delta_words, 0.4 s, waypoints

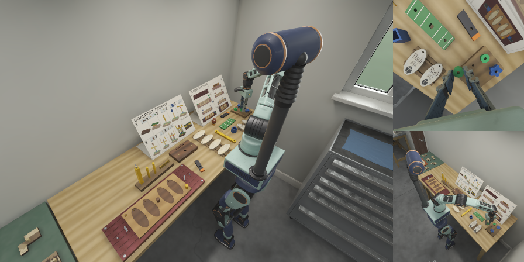R 384 844 1282, 0 100 1, -31 -1 95, 29. Base. Camera 942, 0 65 76, 100 0 0

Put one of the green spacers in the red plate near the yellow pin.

R left 102 up 5 near 104 tipaway 0 close 29 B500500500
